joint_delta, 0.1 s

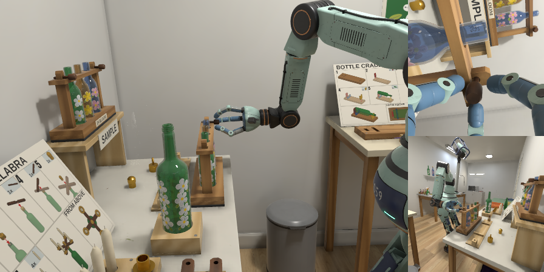R joints 59 63 96 -60 -84 59, 467 -437 184, 100 0 -3, 3 -65 76, 30, tips 0 -23 147, 19 11 146, -20 11 146. Torso joints 290. Base. Camera 453 730 507, 6 -95 -31, -100 -4 -6

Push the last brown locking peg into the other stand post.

R507499507494495496501t500499500i501501500m499500500
